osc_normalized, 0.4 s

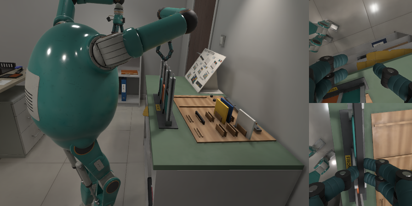R 482 -64 287, 9 -7 -99, 77 -63 11, 2, tips 0 -9 144, 12 10 146, -12 10 146. L 379 268 359, 0 1 -100, 89 45 0, 35, tips 0 27 145, 12 -26 147, -12 -26 147. Base. Camera -353 -835 482, 65 65 -40, 72 -69 6

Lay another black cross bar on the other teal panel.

[-0.001, 0.000, -0.113, 0.000, 0.000, 0.000, 1.00, 0.000, 0.000, 0.000, 0.000, 0.000, 0.000, 0.000, 0.000, 0.000, 0.000, 0.000, 0.000, 0.000, 0.000, 0.000, 0.43, 0.000, 0.000, 0.000, 0.000, 0.000, 0.000, 0.000, 0.000, 0.000, 0.000, 0.000, 0.000]
